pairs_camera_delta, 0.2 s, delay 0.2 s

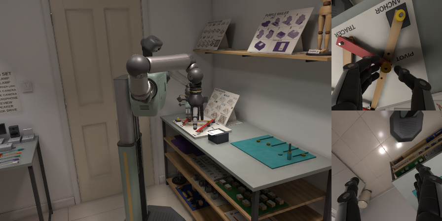R 155 57 1346, 5 96 26, 20 -27 94, 126, tips 0 -75 145, 23 74 147, 0 74 147, -23 74 147. L 221 55 2466, 6 96 27, 11 -27 96, 33, tips 0 26 145, 23 -24 147, 0 -24 147, -23 -24 146. Base. Camera 800, -5 -96 -27

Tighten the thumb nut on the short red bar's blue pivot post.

R: position x=+0 y=+0 z=+0 | L: position x=-1 y=+0 z=+0 rotation rx=-1.8 ry=-32.0 rz=-8.9 grip=-12 thumb thumb_x=+0 thumb_y=-6 thumb_z=+0 index index_x=+0 index_y=+7 index_z=+0 middle middle_x=+0 middle_y=+7 middle_z=+0 ring ring_x=+0 ring_y=+7 ring_z=+0 | base forward=+0 left=+0 turn_left=+0.0
